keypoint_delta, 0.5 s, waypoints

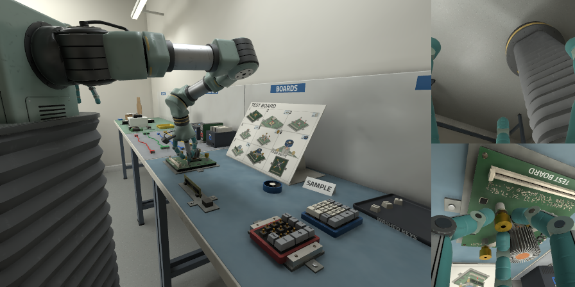R -119 246 850, 7 96 28, -32 -24 92, 25, tips 0 -20 146, 18 10 146, -18 11 147. L -554 17 861, 0 100 0, 100 0 -1, 142, tips 0 82 147, 71 -41 147, -71 -41 147. Base. Camera 300, 0 22 97, 100 1 0

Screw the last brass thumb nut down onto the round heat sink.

R500501500499499508502503492t500503500i497499500m505497499 L500500500 B500500500
